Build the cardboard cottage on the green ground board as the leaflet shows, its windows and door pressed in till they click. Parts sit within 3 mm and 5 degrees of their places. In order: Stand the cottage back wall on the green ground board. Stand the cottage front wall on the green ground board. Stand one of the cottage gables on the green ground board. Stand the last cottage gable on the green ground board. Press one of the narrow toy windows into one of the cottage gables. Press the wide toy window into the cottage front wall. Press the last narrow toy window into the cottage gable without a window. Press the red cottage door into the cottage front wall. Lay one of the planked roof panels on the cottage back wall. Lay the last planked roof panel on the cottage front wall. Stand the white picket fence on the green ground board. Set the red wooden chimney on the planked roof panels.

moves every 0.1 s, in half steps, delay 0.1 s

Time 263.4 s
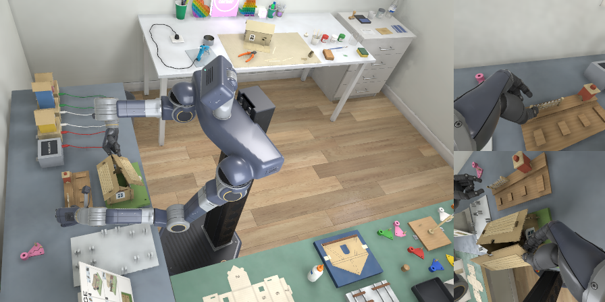C548 R423820511563521426445580475000t514539624i523553626m507554625r490543556l478542551e421739503 L385830442477574563595502532011t515472625i515434626m506457574r490460566l478461559e499805426

R507492501
R507492501
R507494501
R506494499
R504494500
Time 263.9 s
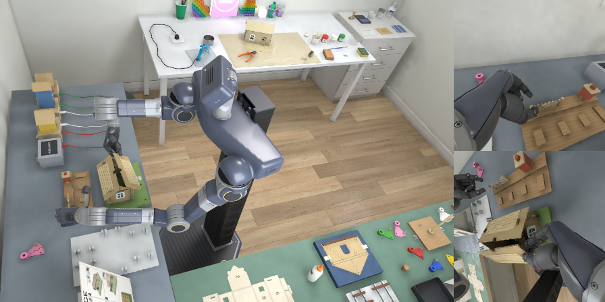C548 R424818511563521426445580475000t514539624i523553626m507554625r490543556l478542551e421738502 L385830442477574563595502532011t515472625i515434626m506457574r490460566l478461559e499805426

R505496502501502502500
hold
R504498500500500500500
R502498499
hold
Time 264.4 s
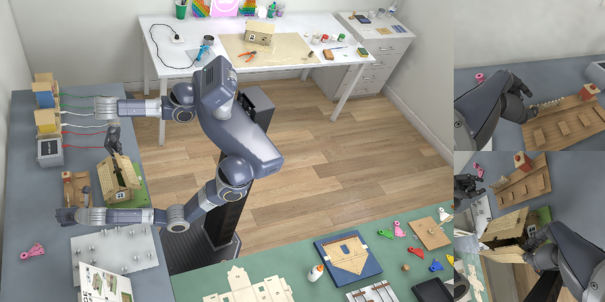C548 R424818511563521425444579476000t514539624i523553626m507554625r490543556l478542551e421738502 L385830442477574563595502532011t515472625i515434626m506457574r490460566l478461559e499805426

hold
R503498501500504500500
R503500501502506499500
R503500501501508497500
R503500501501508497500
